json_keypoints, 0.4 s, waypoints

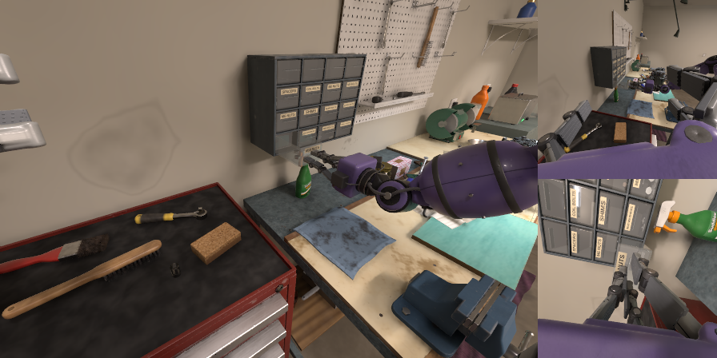R 604 -503 164, 100 -1 0, 0 0 -100, 3. L 524 29 380, 23 -97 -7, -93 -24 26, 128. Camera 171 -50 440, 72 -48 -50, -55 -84 0
{"right": {"points": [483.7, -502.7, 164.5, 603.7, -503.5, 175.6, 603.7, -503.5, 153.0]}, "left": {"points": [495.6, 145.9, 388.0, 454.6, 11.5, 399.2, 592.7, 47.5, 360.1]}}

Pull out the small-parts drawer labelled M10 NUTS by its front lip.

{"right": {"points": [483.9, -502.8, 164.5, 603.9, -503.7, 180.6, 603.8, -503.6, 148.0]}, "left": {"points": [495.6, 146.0, 388.2, 454.7, 11.6, 399.3, 592.8, 47.7, 360.2]}}
